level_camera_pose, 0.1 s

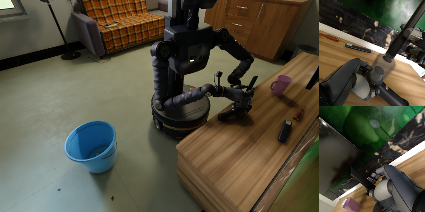R 477 511 675, 88 7 47, 47 -2 -88, 17, tips 17 29 125, 24 62 125, 7 60 125, -10 43 56, -22 42 51. L 480 666 678, -46 50 -73, -84 0 54, 46, tips 14 -14 124, 21 -74 126, 4 -76 125, -13 -74 122, -27 -72 109. Base. Camera 1171, -1 68 73, 100 2 0
R619628419588507547547498412017t500500500i500500500m500500500r500500500l500500500 L620667419454550427416500554046t500500500i500500500m500500500r500500500l500500500 B500500500

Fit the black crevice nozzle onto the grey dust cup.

R619628419588507547547498412018t500498500i500502500m500502500r500499500l501499500 L620667419454550427416500553031t502463490i500520495m501511497r501506499
